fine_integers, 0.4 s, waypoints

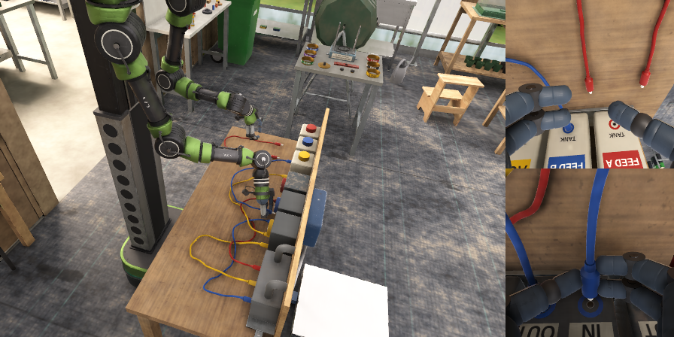R 559 -140 860, 28 2 -96, -8 100 -1, 9, tips 0 -13 129, 12 13 129, -12 12 130. L 410 257 940, 39 4 -92, 14 98 10, 31, tips 0 24 130, 12 -24 130, -12 -23 130. Base. Camera 650 -1029 1895, -14 73 -67, 96 26 8
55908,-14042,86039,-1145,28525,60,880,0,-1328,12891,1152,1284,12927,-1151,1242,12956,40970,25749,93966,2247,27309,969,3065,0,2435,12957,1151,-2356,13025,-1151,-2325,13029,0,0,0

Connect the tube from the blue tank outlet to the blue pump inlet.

57021,-13993,86063,-1106,28503,45,0,0,-40,12185,1152,8,12141,-1152,59,12252,40957,25742,93975,2248,27302,973,3050,0,2472,12941,1152,-2350,13011,-1152,-2403,13044,-10,-1,0
